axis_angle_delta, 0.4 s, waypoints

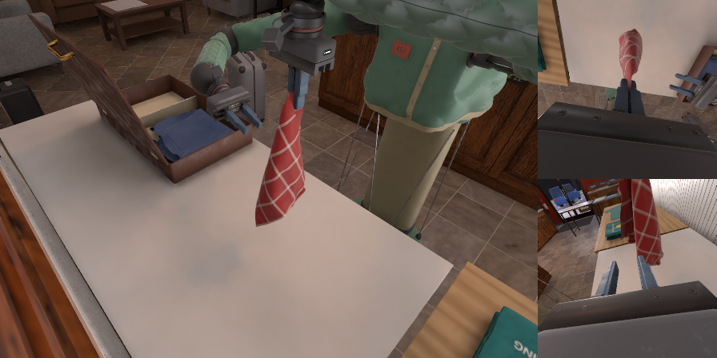R 689 -140 284, 6 97 -25, 100 -6 0, 33. L 729 38 441, 1 0 -100, -5 -100 0, 2. Base. Camera 1146 394 736, -52 -53 -67, -72 69 1

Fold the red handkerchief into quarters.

right position: -0.2 1.9 0.2; rotation: 0.15 0.10 0.98 1.3
left position: 0.0 -0.2 0.0; rotation: -0.02 0.03 1.00 13.8; gripper: 0.3
base: 0.0 0.0 0.0
